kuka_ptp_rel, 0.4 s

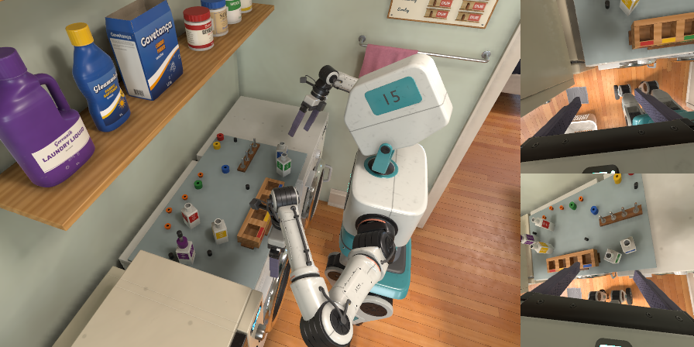R joints 76 82 -43 121 -73 95 -117, 393 -313 256, 31 28 -91, -28 -88 -37, 128. L joints 139 69 -109 129 121 -101 60, 300 280 238, 0 0 -100, 0 -100 0, 128. Torso joints 364. Base. Camera 175 797 1121, 24 -66 -71, -95 -33 -1

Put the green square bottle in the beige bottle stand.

R: PTP_REL {A1 15.91, A2 -6.72, A3 -14.80, A4 1.79, A5 -2.38, A6 0.09, A7 0.83}
L: PTP_REL {A1 0.38, A2 -0.07, A3 -0.36, A4 -0.08, A5 0.10, A6 0.06, A7 -0.10}
